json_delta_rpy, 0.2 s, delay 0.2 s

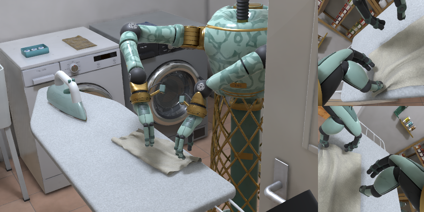R 473 -225 954, -1 0 -100, 90 44 -1, 31, tips 12 18 104, 18 61 105, 3 61 105. L 459 -113 918, 1 0 -100, -96 26 -1, 38, tips 12 -14 104, 18 -65 105, 3 -65 105. Camera 1613 223 1642, -85 -30 -42, -31 95 -6

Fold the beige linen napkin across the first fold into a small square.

{"right": {"position": {"x": 14.7, "y": 16.0, "z": -9.1}, "rotation": {"roll": -0.3, "pitch": -0.6, "yaw": 7.4}}, "left": {"position": {"x": -1.8, "y": 0.8, "z": -2.1}, "rotation": {"roll": 0.0, "pitch": 0.0, "yaw": 2.3}}}
